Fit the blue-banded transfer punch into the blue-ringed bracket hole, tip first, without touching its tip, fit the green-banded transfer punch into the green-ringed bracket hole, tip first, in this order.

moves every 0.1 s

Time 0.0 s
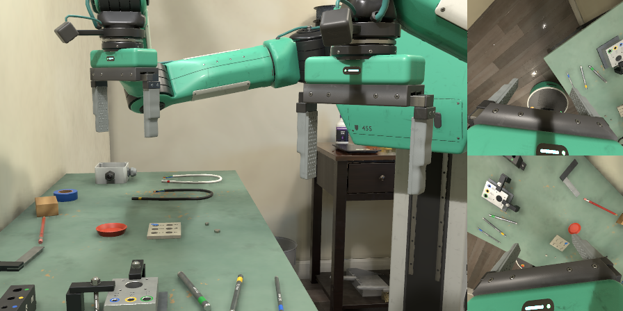C508 R460521454500600499423501564110e456504540 L534527382501600500423501563110e618509391

R501499501 L501499501500500500496
L499502503502498499500
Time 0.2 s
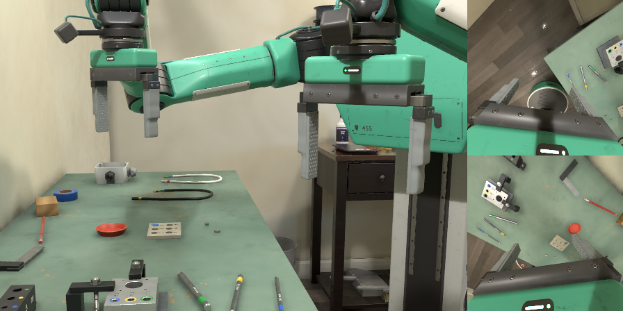C508 R460521454501600499423501564110e456504540 L534527382501600500422501563106e618509391

L497506507504495497486e492495501
L492513514509491494500e486494503
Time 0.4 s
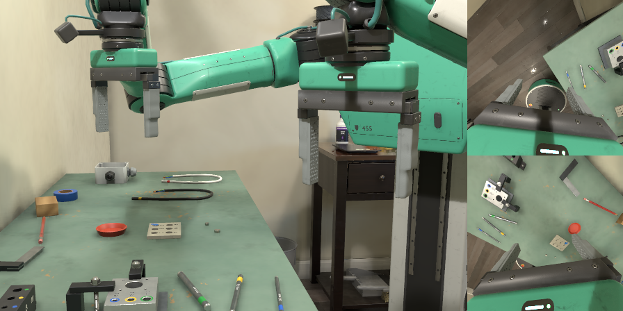C508 R460521454501600499423501564110e456504540 L532529383504600504420501559094e617508391

L487519522514485492485e479497506
L481527529520480491500e475501509
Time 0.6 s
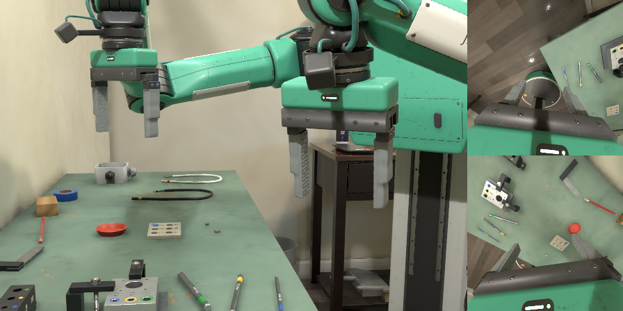C508 R460521454501600499423501564110e456504540 L529534389509598517413500549078e613508392

L478532534525477490486e476498509
L477536535527476491500e479498508
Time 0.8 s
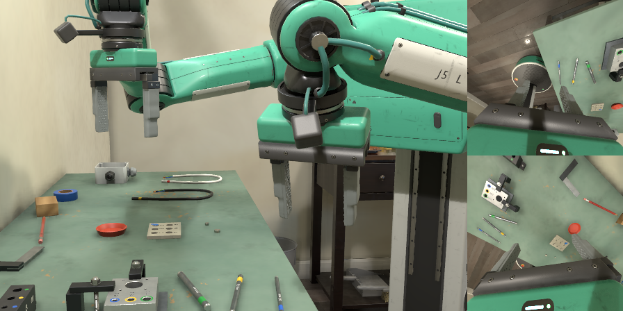C508 R459521454501600499423501564110e456504540 L524541396512592536406499534064e609507394

L478536533526476493493e483511510
L481535528523479495500e487524513
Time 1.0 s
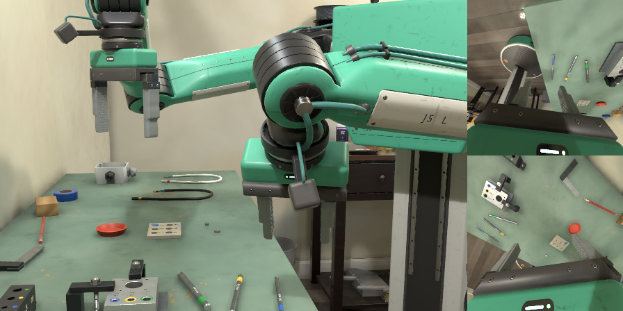C508 R459521454501600499423501563110e456504540 L519549403509584554401500517057e605509396

L486533522518484498500
L491526514512490499500
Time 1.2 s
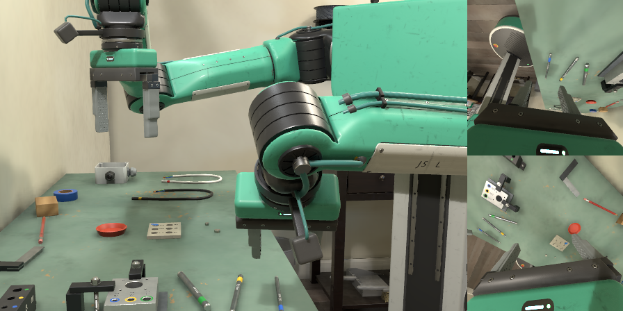C508 R459521454501600499423501564110e456504540 L517556407505576564400500507057e604515398

L497518507506495500500
L500509503
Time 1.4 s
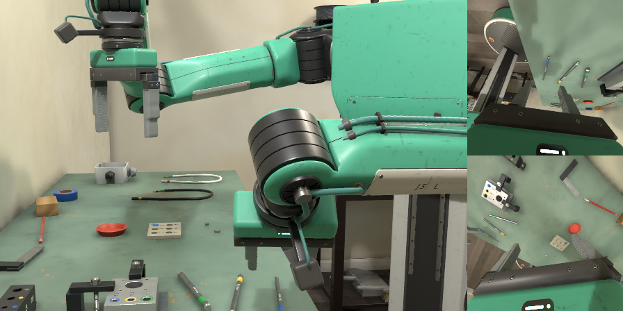C508 R459521454501600499423501564110e456504540 L516559408503574567400500504057e603518400

L501503501500499501500
hold
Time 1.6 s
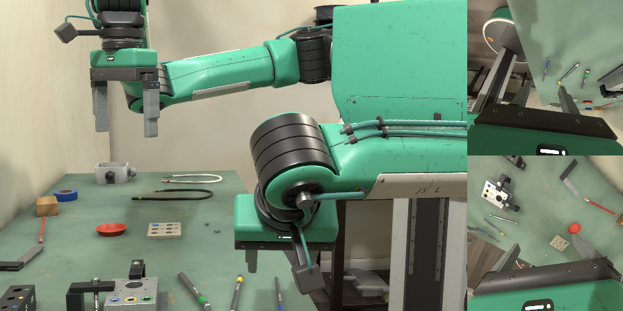C508 R460521454501600499423501564110e456504540 L516559408502574567400500504057e604519400

hold
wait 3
L502498501
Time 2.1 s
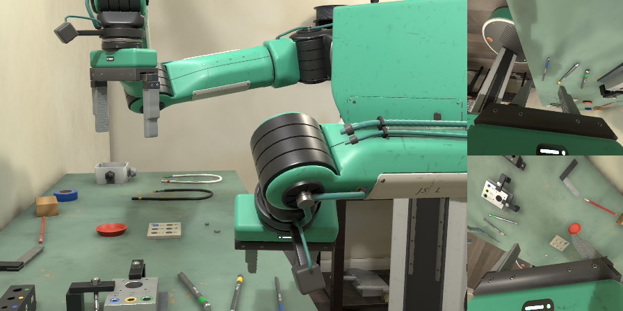C508 R459521454501600499423501564110e456504540 L516559408502574567400500504057e604519400

hold
hold
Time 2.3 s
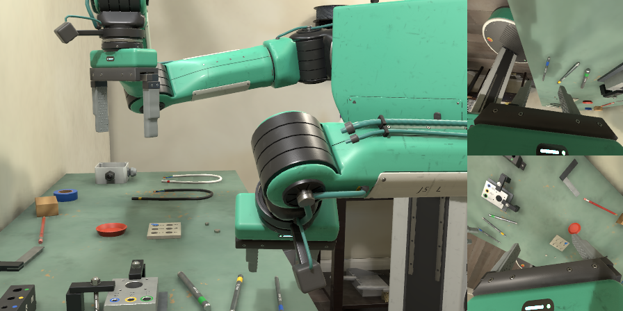C508 R460521454501600499423501564110e456504540 L516559408502574567400500504057e604519400

L502500501500500500482
L502507502
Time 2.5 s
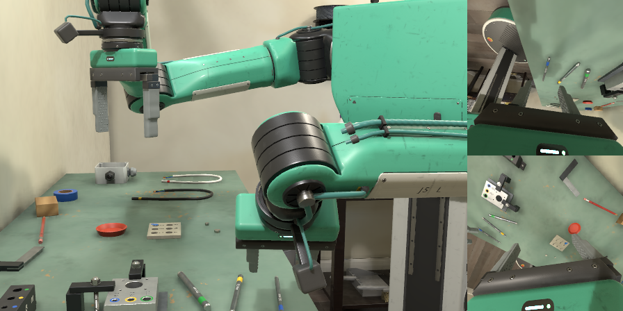C508 R460521454501600499423501564110e456504540 L516559408502574567400500504045e604519400

L503515504500500500468
L503522505
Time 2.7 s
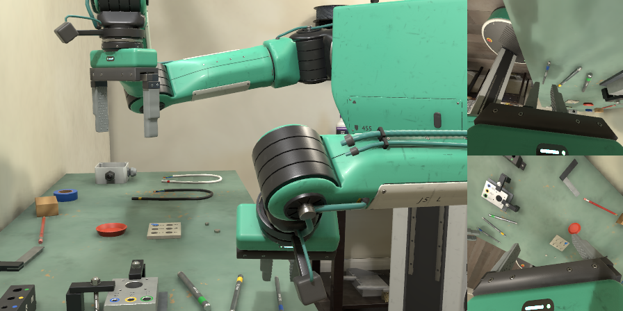C508 R460521454501600499423501564110e456504540 L517563409502574567400500504024e604521400

L503524504
L502519502
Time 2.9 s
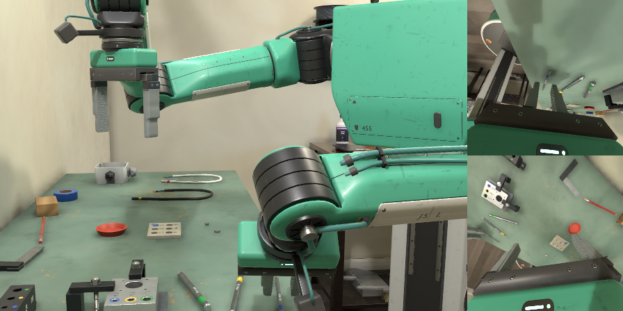C508 R460521454501600499423501564110e456504540 L517569409503574567400500504024e605523401

L501511501
L501505500
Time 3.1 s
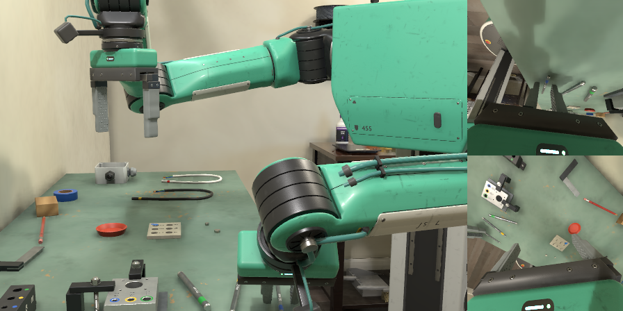C508 R460521454501600499423501564110e456504540 L517571409503574567400500504024e604524402

L502503500
hold
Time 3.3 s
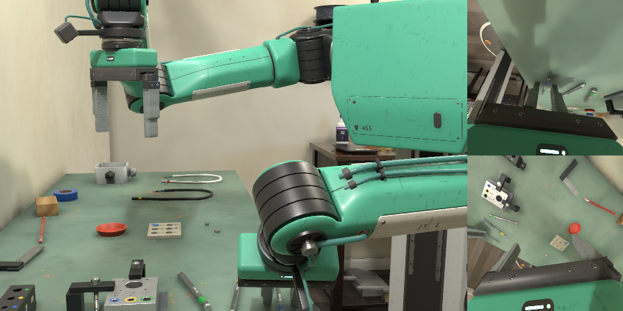C508 R460521454501600499423501563110e456504540 L517571409502574567400500504024e604524402

hold
L501500500500500500476
hold
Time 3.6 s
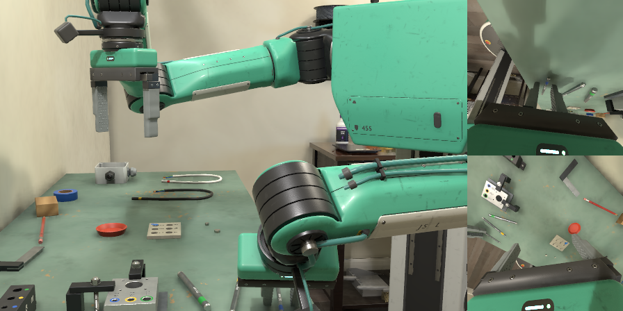C508 R460521454501600499423501564110e456504540 L517571409503574567400500504020e604524402

L501500501
hold
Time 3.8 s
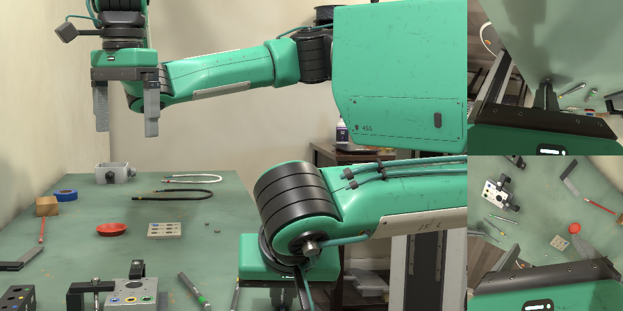C508 R460521454501600499423501563110e456504540 L517571409502574567400500504004e604524402

R501499500 L501497501
L501491501
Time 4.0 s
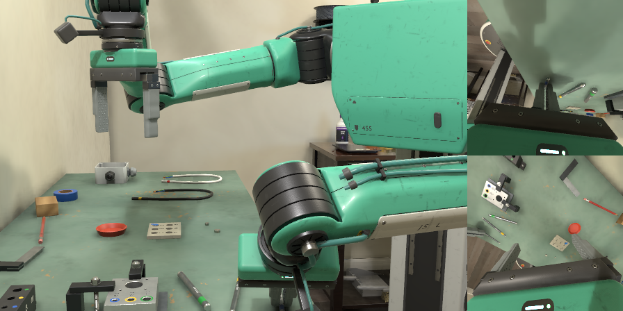C508 R460521454501600499423501564110e456504540 L517571409503574567400500504004e604524402

L501482501
L501474501
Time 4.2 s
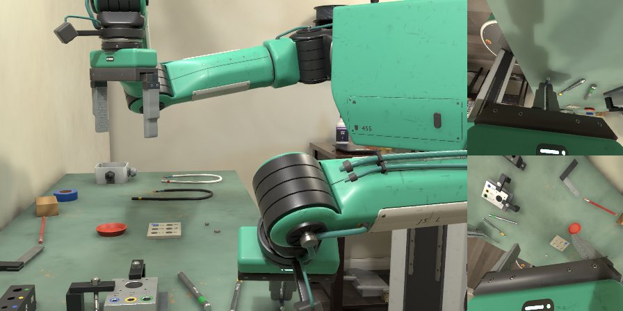C508 R459521454501600499423501564110e456504540 L517568409503574567400500504004e605524401

L501473501e498487495
R501499501 L502478501
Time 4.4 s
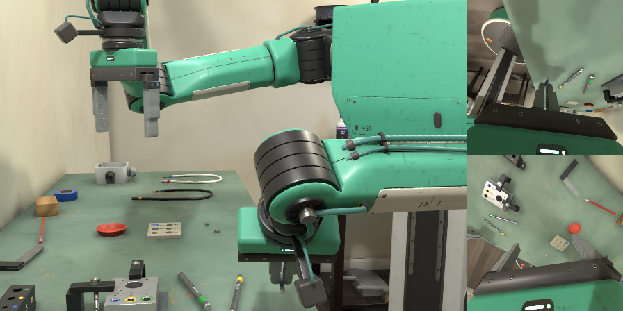C508 R460521454501600499423501564110e456504540 L517562409502574567400500504004e605521400

L502485500
hold
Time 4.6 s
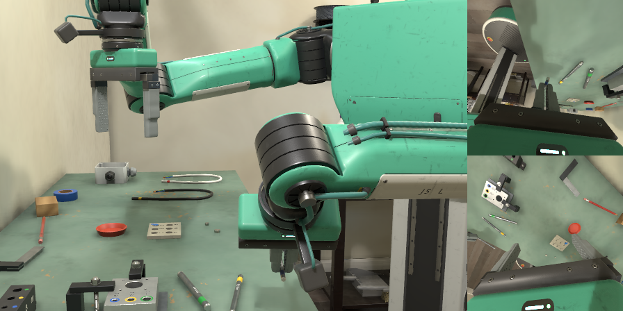C508 R460521454501600499423501563110e456504540 L517559409502574567400500504004e606520399

hold
hold
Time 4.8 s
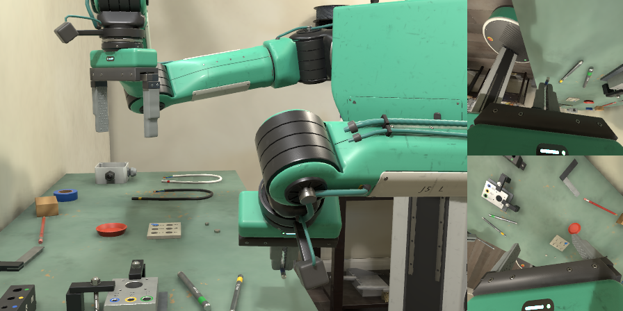C508 R460521454501600499423501563110e456504540 L517559409503574567400500504004e606519399

L501499501
L498498500498501500500
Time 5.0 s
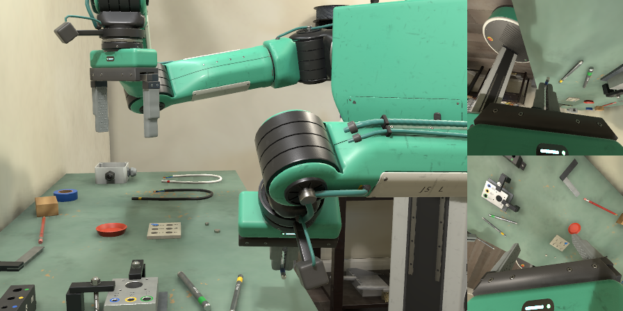C508 R460521454501600499423501564110e456504540 L517559409503574567400500504004e606519399

L493495497495502500500
L485489493489505501500
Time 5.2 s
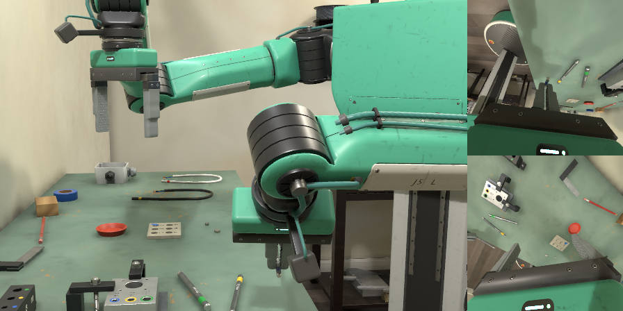C508 R460521454501600499423501564110e456504540 L515558408504577563400500506004e604518399

L476484490482508502500
L467479488476510503500
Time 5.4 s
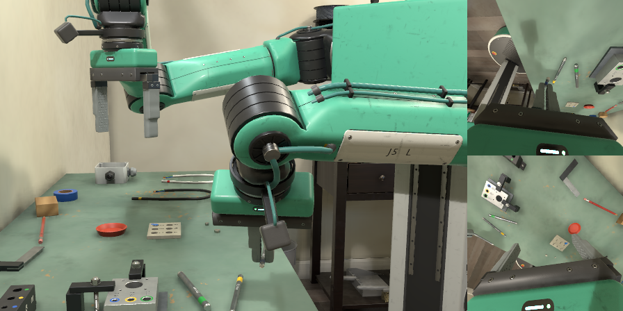C508 R460521454501600499423501564110e456504540 L509554406506585552401500513004e598513401

L461476487471512505500
L458474487469513507500
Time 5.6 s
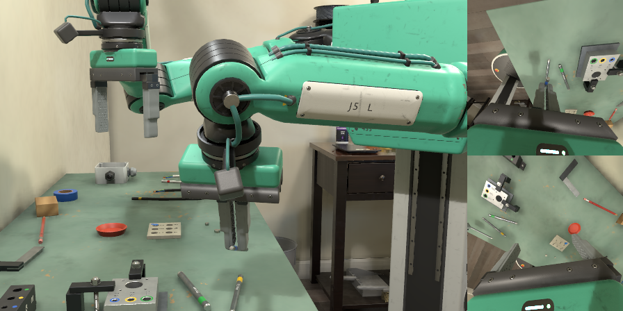C508 R459521454501600499423501564110e456504540 L500549403506595532402499522004e590505404

L459475489468513508500
L462477491469513510500e479470513
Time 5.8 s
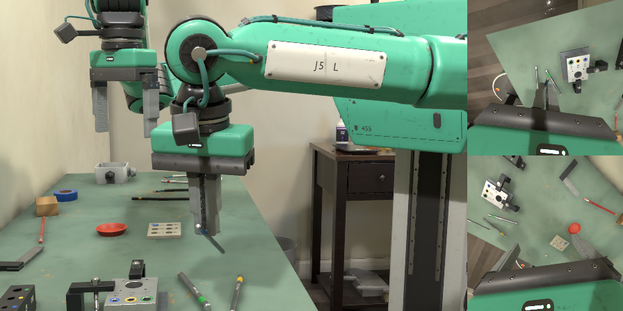C508 R459521454501600499423501563110e456504540 L491544401503600510405499531004e584498407

L464479493469514511500
L467481494470514513500
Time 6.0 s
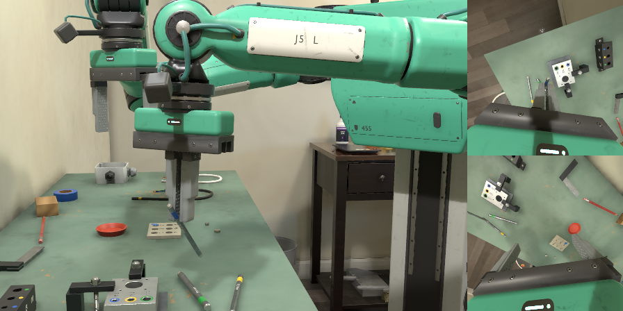C508 R459521454501600499423501563110e456504540 L483540400494599488409500541004e581492409

L469483496471514514500
L471486496472514516500
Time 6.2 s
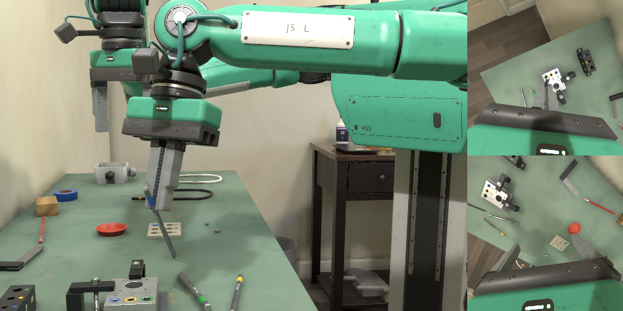C508 R459521454501600499423501564110e456504540 L477537399482593469413499550004e580489409

L474488497473514517500e506494495
L479493497476513517500
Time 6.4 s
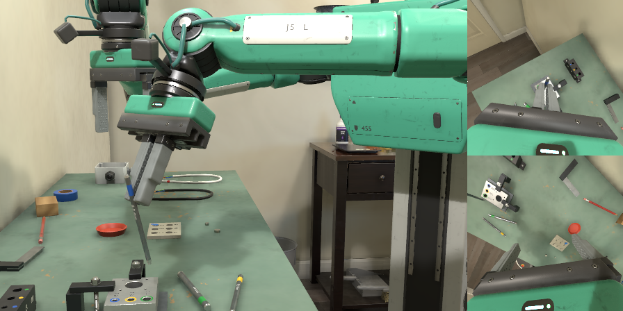C508 R459521454501600499423501564110e456504540 L471535398467583455419499559004e581488408

L483499497480511515500
L488505498486508512500
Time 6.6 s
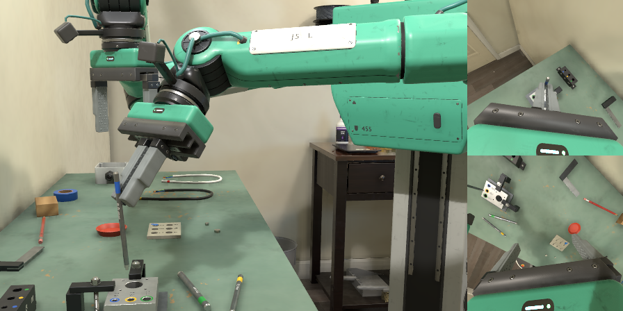C508 R459521454501600499423501564110e456504540 L467535398455572448424499564004e583488407

L494510498492505507500
L498510499496503504500
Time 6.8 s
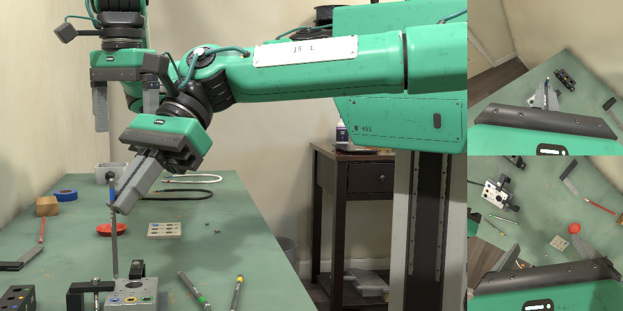C508 R459521454501600499423501564110e456504540 L466538397451568446426499567004e584490406

L501508500498501502500
L502504501
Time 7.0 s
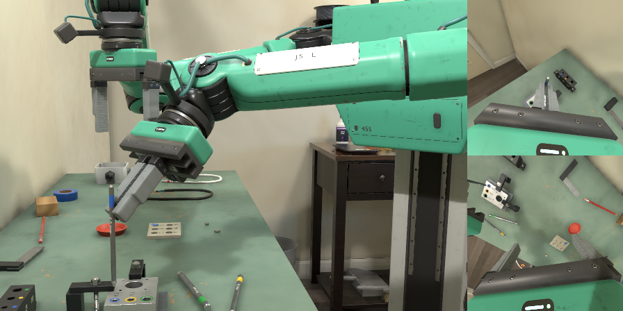C508 R459521454501600499423501563110e456504540 L466539397450567445426499567004e584492406

hold
hold
L501502500
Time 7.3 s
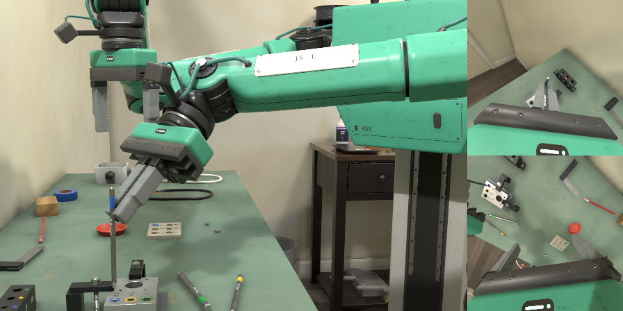C508 R459521454501600499423501563110e456504540 L466539397450567445426499567004e584492406

L501505499500500499500
L501506499
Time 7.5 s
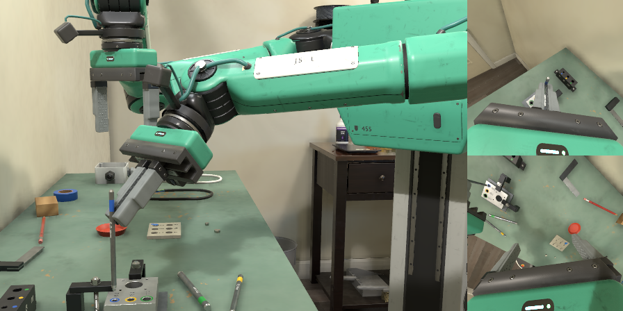C508 R459521454501600499423501563110e456504540 L466541397450567445426500567004e584493406

L502504500
L502502500499500500500
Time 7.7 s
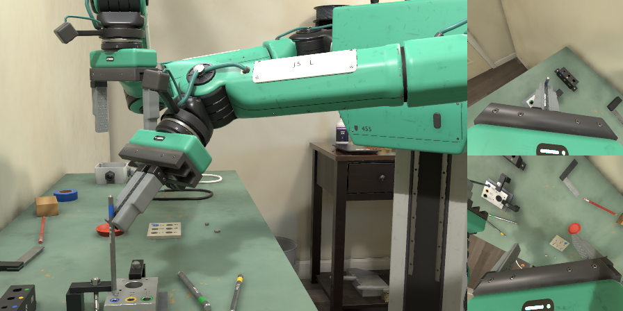C508 R459521454501600499423501564110e456504540 L466542397450567445426500567004e584494407

hold
hold
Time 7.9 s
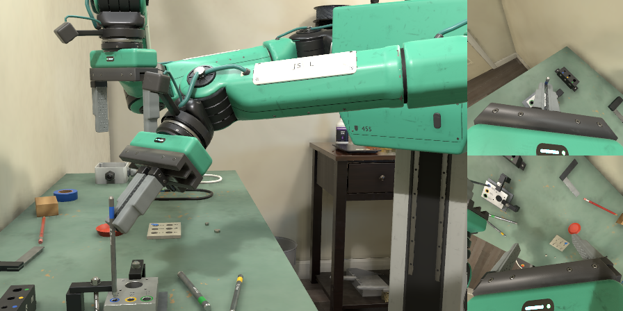C508 R459521454501600499423501564110e456504540 L466542397450567445426501567004e584494407

hold
L501500500
L501501500
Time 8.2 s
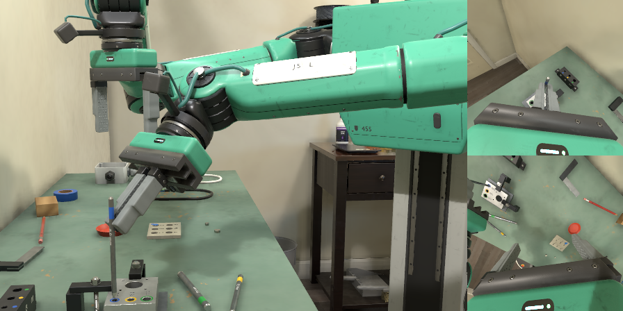C508 R459521454501600499423501564110e456504540 L466543397450567445426501567004e584494407

L502502500
L502502500
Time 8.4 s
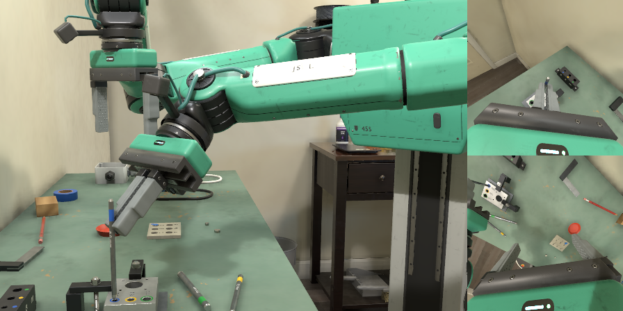C508 R459521454501600499423501564110e456504540 L466543397450567445426501567004e584494407

L502503500
L501503500
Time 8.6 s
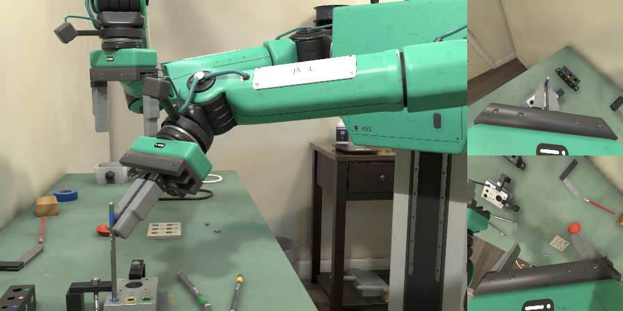C508 R459521454501600499423501564110e456504540 L466544397450567445426501567004e584495407

L501503500
L502503500e497501502
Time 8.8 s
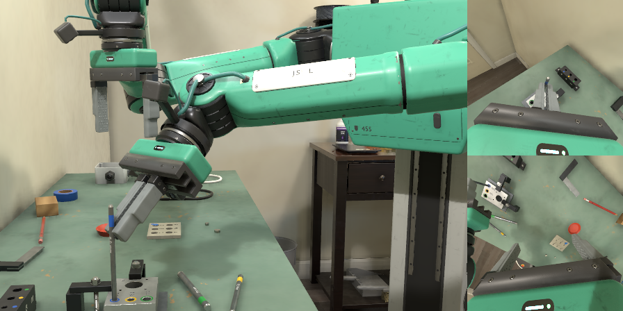C508 R459521454501600499423501564110e456504540 L466545397450567445426501567004e584495407

L502504501e497499502
L502504501e498502502
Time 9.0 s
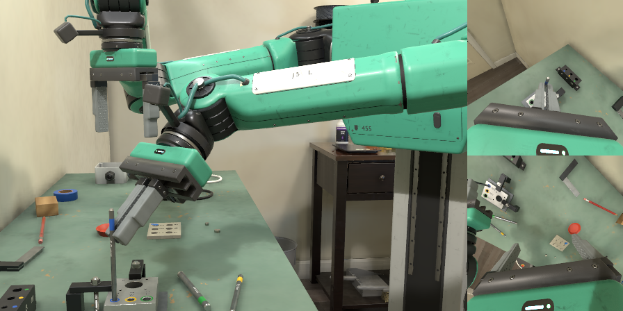C508 R459521454501600499423501563110e456504540 L466546397450567444426501567004e584495407

L501504501
L501503500
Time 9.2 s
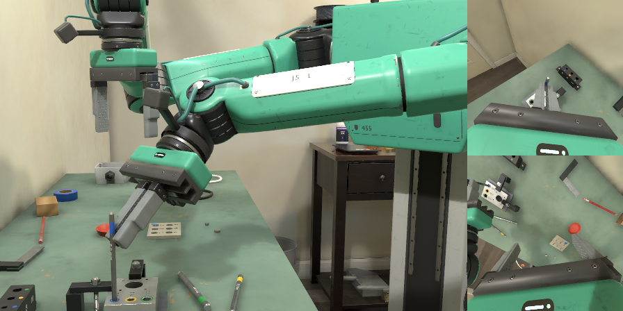C508 R459521454501600499423501563110e456504540 L466547397450567445426501567004e584495407

L502503500
L502504500
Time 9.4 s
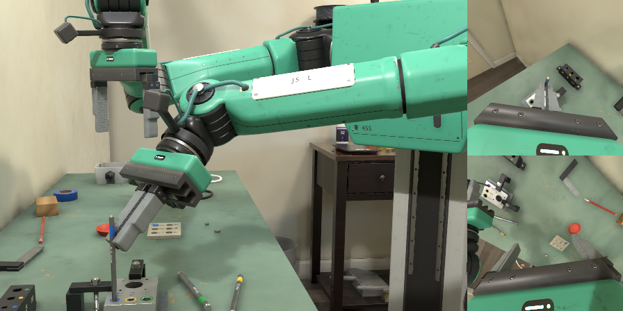C508 R459521454501600499423501563110e456504540 L466548397450567445426501567004e584496407

L502504500
L501502500
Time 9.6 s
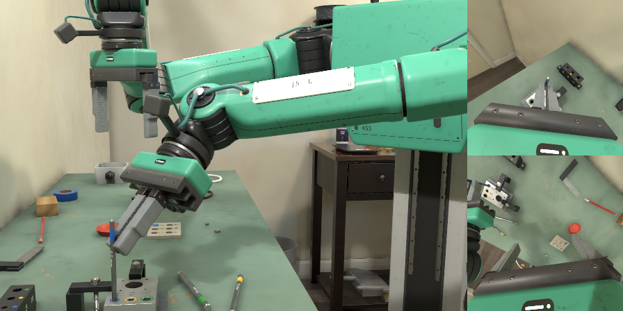C508 R459521454501600499423501564110e456504540 L466549397450567445426501567004e584497407

L501501501
L502501501
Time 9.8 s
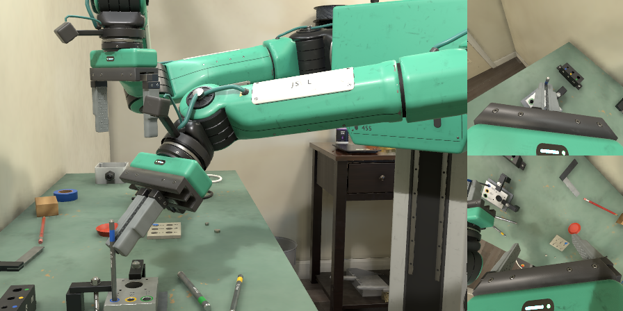C508 R459521454501600499423501564110e456504540 L466549397450567444426501567004e583497407

hold
hold
L501499500500500500500
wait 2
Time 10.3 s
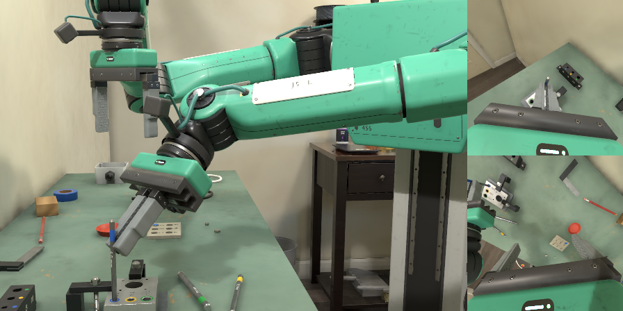C508 R459521454501600499423501564110e456504540 L466549397450567444426501567004e583497407

hold
L502499500500500500515
hold
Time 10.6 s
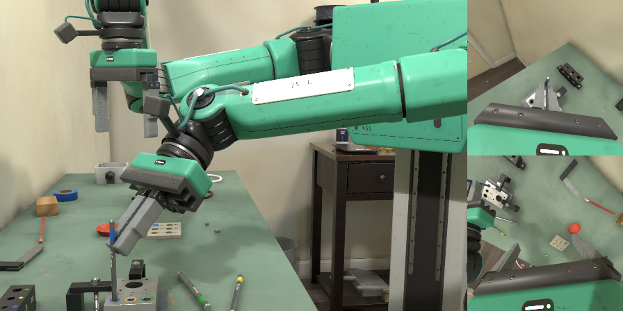C508 R459521454501600499423501564110e456504540 L466549397450567444426501567012e584497407

hold
hold
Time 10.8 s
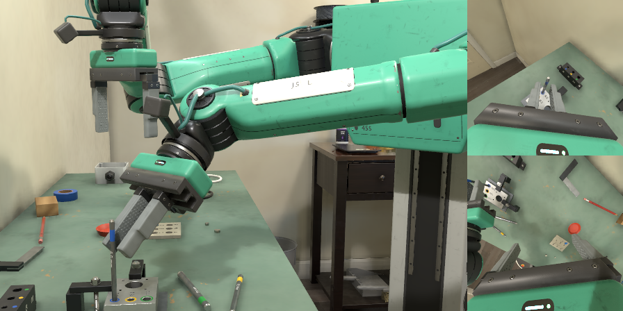C508 R459521454501600499423501563110e456504540 L466549397450567444426501567019e584497407

hold
L503497502
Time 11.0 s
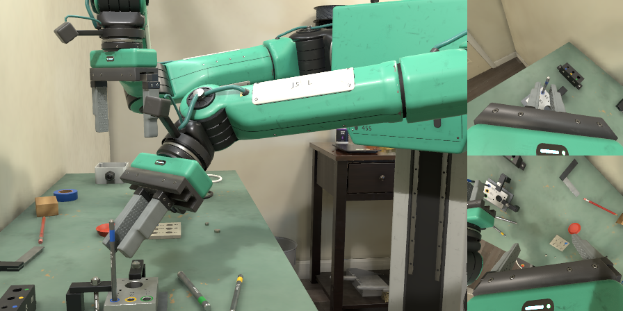C508 R459521454501600499423501563110e456504540 L466549397450567444426501567019e584497407

L505496504501500500500
L508493507503498499500
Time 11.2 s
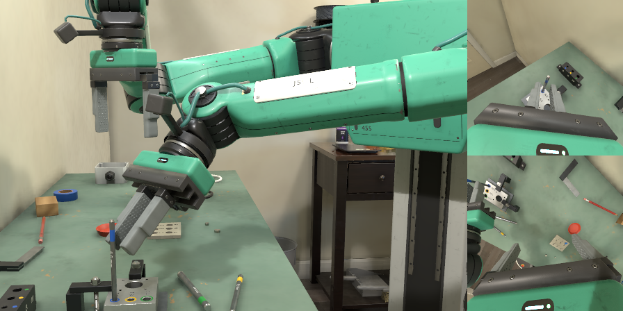C508 R459521454501600499423501563110e456504540 L467549398451567445426500567019e584497407

L511491510505496497504
L513492512509492494500
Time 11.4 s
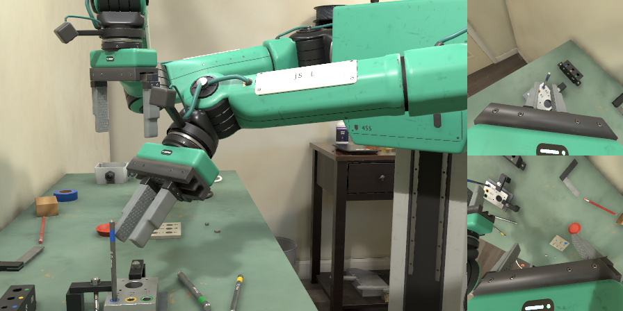C508 R459521454501600499423501564110e456504540 L469547400455571446423500564023e584496406

L515496512514488490503
L515500511519484488500
